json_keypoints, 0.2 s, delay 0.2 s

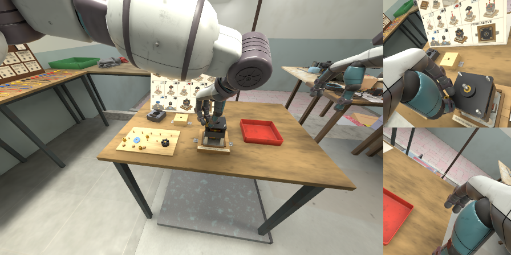R 728 -449 218, -1 0 -100, 100 -5 -1, 90, tips 22 3 153, 34 113 155, 9 113 154. L 663 -27 140, 1 -1 -100, -74 -67 0, 6, tips 21 -45 154, 34 -72 154, 9 -72 155. Base. Head 4 38. Camera 266 6 418, 79 6 -61, 7 -100 0
{"right": {"points": [729.1, -449.0, 338.4, 673.1, -446.4, 219.0, 782.7, -452.1, 217.9], "thumb": [21.6, 2.9, 153.3], "index": [33.9, 113.2, 154.7], "middle": [9.4, 112.9, 154.3]}, "left": {"points": [662.2, -26.3, 260.0, 653.3, -36.0, 139.9, 672.9, -18.3, 140.0], "thumb": [21.4, -45.0, 153.5], "index": [33.7, -71.7, 154.4], "middle": [9.2, -71.8, 154.8]}, "base": [0.0, 0.0, 0.000], "head": [0.075, 0.661]}

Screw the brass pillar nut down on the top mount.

{"right": {"points": [727.6, -448.8, 339.4, 671.5, -446.1, 219.9, 781.6, -451.8, 219.0], "thumb": [21.6, 2.5, 153.2], "index": [33.8, 113.5, 154.7], "middle": [9.4, 113.1, 154.3]}, "left": {"points": [660.6, -26.8, 260.8, 652.0, -34.0, 140.9, 669.1, -20.5, 140.8], "thumb": [21.4, -50.1, 152.5], "index": [33.3, -68.6, 154.5], "middle": [9.2, -70.2, 153.9]}, "base": [-0.2, -0.1, -0.001]}
